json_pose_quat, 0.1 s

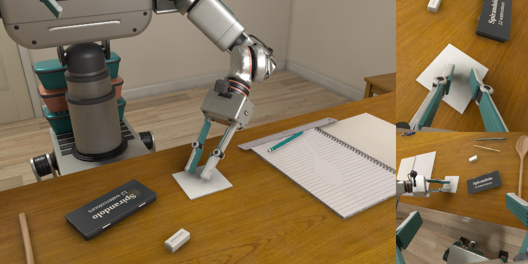R 484 -159 322, 48 49 -73, 37 -87 -34, 144. L 611 122 25, 31 -63 -71, -90 -43 -1, 31. Camera 1237 -167 480, -80 37 -47, 43 90 -2
{"right": {"position": [0.484, -0.159, 0.322], "rotation": [0.225, -0.921, -0.131, -0.290], "gripper": 0.144}, "left": {"position": [0.611, 0.122, 0.025], "rotation": [0.199, 0.782, -0.495, 0.324], "gripper": 0.031}}

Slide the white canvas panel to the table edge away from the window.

{"right": {"position": [0.484, -0.158, 0.322], "rotation": [0.224, -0.921, -0.130, -0.290]}, "left": {"position": [0.553, 0.112, 0.021], "rotation": [0.199, 0.785, -0.499, 0.308]}}
